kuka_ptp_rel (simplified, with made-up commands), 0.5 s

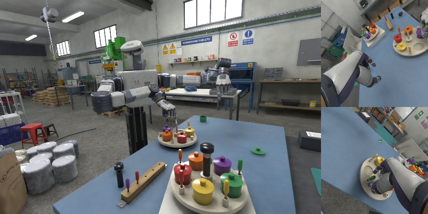R joints 80 21 -89 127 41 -82 77, 417 60 105, 5 4 -100, 86 50 7, 19, tips 15 23 124, 15 71 125, 7 42 70, -10 41 62, -22 40 56. L joints 79 60 -58 91 98 -78 -21, 581 299 239, 1 0 -100, -64 77 0, 20, tips 15 -22 124, 15 -72 125, 6 -43 74, -10 -40 66, -21 -39 60. Torso joints 693. Base. Camera 1217 -420 416, -87 44 -23, 47 88 -5

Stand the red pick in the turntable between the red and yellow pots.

R: PTP_REL {A1 3.65, A2 8.84, A3 4.92, A4 -1.95, A5 9.13, A6 4.99, A7 -9.91}
R: GRIP(20.5)
R: SET_middle({middle_x -1.0, middle_y 0.8, middle_z 1.6})
R: SET_ring({ring_x -0.1, ring_y -0.2, ring_z 1.8})
R: SET_little({little_x 0.3, little_y -0.8, little_z 2.1})
L: PTP_REL {A1 -0.13, A2 -0.03, A3 -0.06, A4 0.08, A5 -0.10, A6 0.15, A7 0.04}
L: GRIP(20.1)
SET_torso({t1 1.4})
